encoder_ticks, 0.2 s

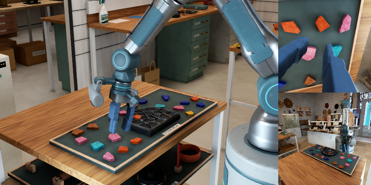R joints -2 27 116 16 29 28, 558 41 960, 15 15 -98, 63 75 21, 35. Torso joints 210. Base. Camera 134 1071 1516, 29 -89 -35, -95 -30 -1
2029,2357,3364,2233,2375,2368,35,210,0,0,2048

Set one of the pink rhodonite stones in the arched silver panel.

1954,2372,3357,2267,2347,2394,35,210,0,0,2048
